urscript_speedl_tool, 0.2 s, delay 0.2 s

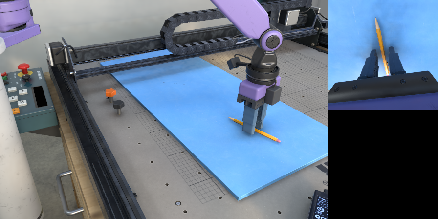R 213 413 616, 0 100 0, 73 0 68, 26. Camera 437, 0 51 86, 100 1 0

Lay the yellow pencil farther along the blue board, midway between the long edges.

speedl(in_tool([0.018, -0.019, -0.080, 0.00, 0.00, 0.00]), a=5)
rq_move(97)
